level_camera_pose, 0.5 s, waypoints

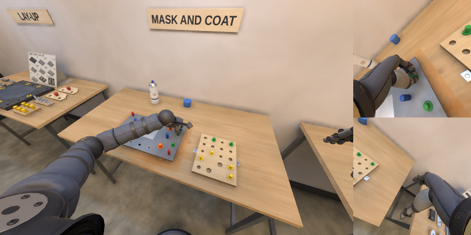R 478 316 193, 0 100 0, 31 0 95, 96, tips 15 -12 123, 21 106 124, 4 106 125, -13 107 122, -28 104 102. L 9 544 488, 0 100 0, -38 1 -93, 3, tips 15 -38 125, 24 -54 125, 6 -59 126, -10 -43 55, -22 -41 51. Base. Head 18 41. Camera 594, 0 66 75, 100 0 0
R619579298500600500531500595096t500500500i500500500m500500500r500500500l500500500 L502636372500600500462501407003t500500500i500500500m500500500r500500500l500500500 B500500500 E500500

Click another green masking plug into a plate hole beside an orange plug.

R620579298 L502637372501600500462501407000t500488496i499504499m500507497r500501500
